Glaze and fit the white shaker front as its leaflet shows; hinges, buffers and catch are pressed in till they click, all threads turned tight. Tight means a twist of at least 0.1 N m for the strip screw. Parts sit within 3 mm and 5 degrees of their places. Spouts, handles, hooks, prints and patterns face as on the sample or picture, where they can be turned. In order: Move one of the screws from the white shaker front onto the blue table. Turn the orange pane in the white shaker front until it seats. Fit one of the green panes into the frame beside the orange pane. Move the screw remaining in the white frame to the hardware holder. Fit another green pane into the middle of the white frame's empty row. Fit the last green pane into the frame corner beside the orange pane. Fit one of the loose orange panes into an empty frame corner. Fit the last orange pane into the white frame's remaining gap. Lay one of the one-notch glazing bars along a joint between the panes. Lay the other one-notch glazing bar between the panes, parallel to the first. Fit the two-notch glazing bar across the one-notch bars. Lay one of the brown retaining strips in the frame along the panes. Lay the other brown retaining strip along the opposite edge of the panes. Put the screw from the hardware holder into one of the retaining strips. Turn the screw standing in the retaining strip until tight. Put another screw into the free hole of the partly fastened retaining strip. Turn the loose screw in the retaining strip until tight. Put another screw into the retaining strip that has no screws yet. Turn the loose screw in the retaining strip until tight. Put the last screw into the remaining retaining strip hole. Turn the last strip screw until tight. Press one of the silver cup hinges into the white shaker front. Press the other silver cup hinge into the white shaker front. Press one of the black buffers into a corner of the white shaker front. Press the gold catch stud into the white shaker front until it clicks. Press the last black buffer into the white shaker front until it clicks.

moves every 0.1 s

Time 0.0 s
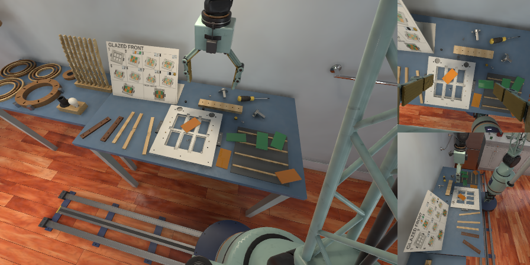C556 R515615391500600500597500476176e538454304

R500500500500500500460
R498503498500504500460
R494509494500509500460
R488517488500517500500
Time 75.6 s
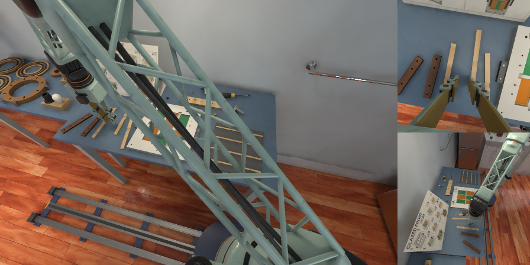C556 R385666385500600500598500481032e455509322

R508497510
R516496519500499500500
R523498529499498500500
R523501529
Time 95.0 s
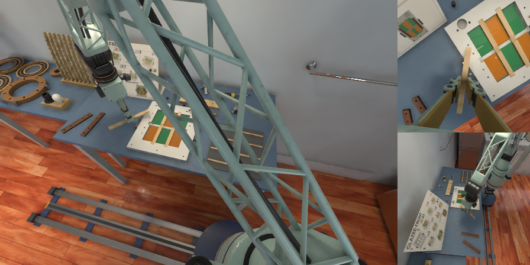C556 R414662385500600497553497415017e469497325

R562500493496530497500
R561501493496530497500
R561501493496530498500
R560500493497530498500
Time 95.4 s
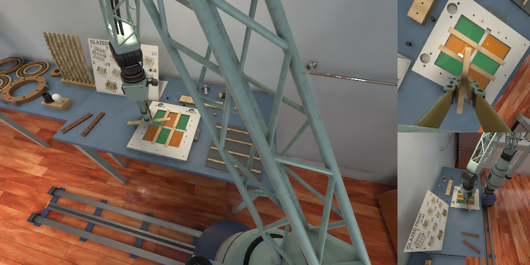C556 R437663383499600493515493401017e484488327

R558500493497528498500
R547503494497523498500
R535507496497517498500
R520511498498510498500
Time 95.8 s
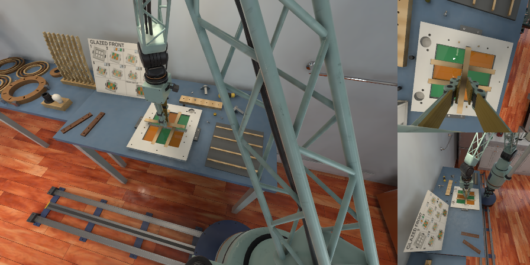C556 R459664380496599490478490403017e496483330

R508515500
R501514500500501499500
hold
R500501500
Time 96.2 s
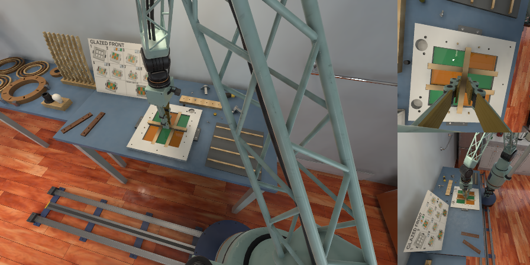C556 R460668380497599490476489403017e496486333

hold
hold
R500502499
R501504498
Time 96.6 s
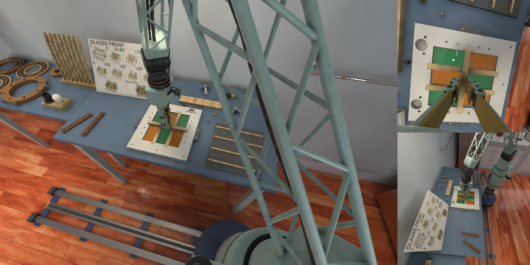C556 R460669380497599490476490403017e496486333

R501505499500500499500
R500503500
R499502501
R500501501
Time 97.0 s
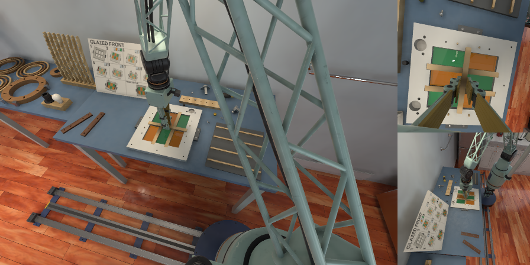C556 R460670380498599490476490403017e495487334

R500502501503500500500
R500503500506500500500
R499503499508500499500
R499504499506500500500
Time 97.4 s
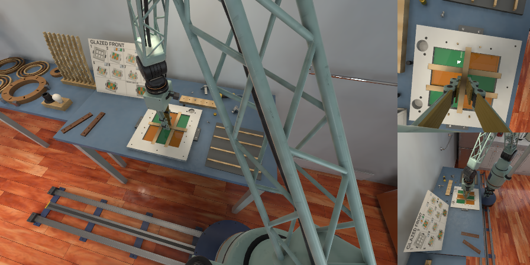C556 R460671380500600498476498403017e493485330

R499504499503500500500
R501505500
hold
hold
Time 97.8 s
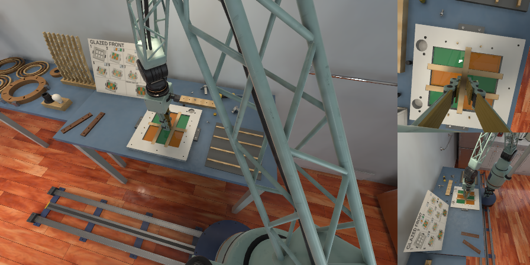C556 R460672379499600501476500403017e493485330

hold
R500501500500500499525
hold
hold
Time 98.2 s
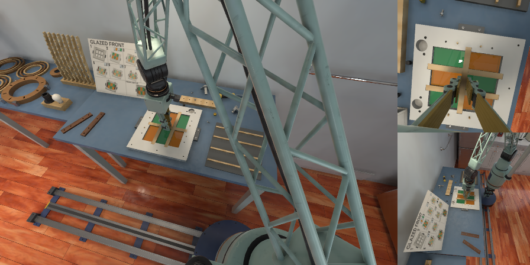C556 R460672379499600501476501403017e493485330

hold
hold
hold
R499499499
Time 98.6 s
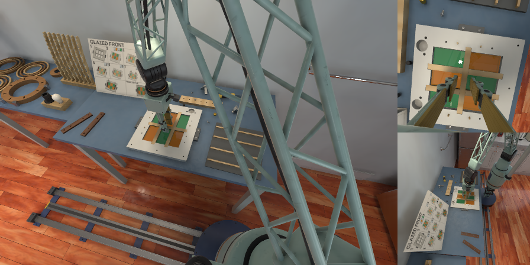C556 R460672379500600500476500403042e492485330

R499491499
R497481500500498500500
R482478502500492500500
R463483503500485500500
